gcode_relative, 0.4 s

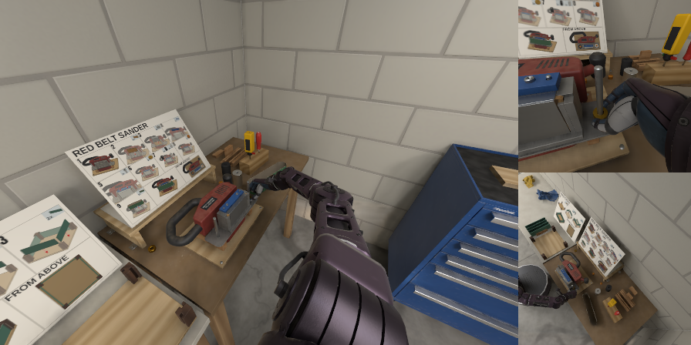R 445 -557 90, 32 55 -77, 87 -49 2, 14, tips 13 22 104, 13 58 105, 5 38 53, -8 36 48, -18 35 44. Base. Head -58 37. Camera 96 -78 659, 43 -68 -60, -85 -53 0

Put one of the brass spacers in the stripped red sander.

G91 G1 X0.0 Y-0.7 Z2.4 A0.0 B0.0 C0.0 S18.6
M100 (thumb) -0.2 -1.1 -0.1
M100 (index) 0.0 0.7 0.1
M100 (little) -0.2 -0.3 -1.0
